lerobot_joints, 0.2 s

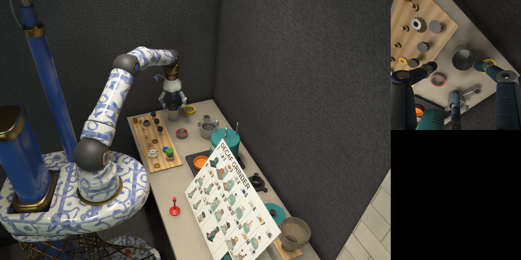R joints -71 58 -14 61 12 62 31, 331 543 920, 3 -1 -100, 89 45 2, 81, tips 0 -49 147, 42 24 147, -42 24 147. Torso joints 576. Base. Camera 330 -799 1957, 6 74 -67, 100 -6 2
{"j1.pos": -71.3, "j2.pos": 57.6, "j3.pos": -14.5, "j4.pos": 61.0, "j5.pos": 12.1, "j6.pos": 62.4, "j7.pos": 30.9, "grip.pos": 57, "thumb_x.pos": 0.0, "thumb_y.pos": -49.0, "thumb_z.pos": 146.6, "index_x.pos": 42.1, "index_y.pos": 24.3, "index_z.pos": 146.8, "middle_x.pos": -42.1, "middle_y.pos": 24.3, "middle_z.pos": 146.9, "t1.pos": 576.0, "forward.pos": 0.0, "left.pos": 0.0, "turn_left.pos": 0.0}

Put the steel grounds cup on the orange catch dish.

{"j1.pos": -71.0, "j2.pos": 63.3, "j3.pos": -13.7, "j4.pos": 52.2, "j5.pos": 12.6, "j6.pos": 65.6, "j7.pos": 32.5, "grip.pos": 58, "thumb_x.pos": 0.0, "thumb_y.pos": -48.3, "thumb_z.pos": 146.5, "index_x.pos": 42.6, "index_y.pos": 24.4, "index_z.pos": 146.8, "middle_x.pos": -42.6, "middle_y.pos": 24.4, "middle_z.pos": 146.8, "t1.pos": 576.0, "forward.pos": 0.0, "left.pos": 0.1, "turn_left.pos": 0.0}
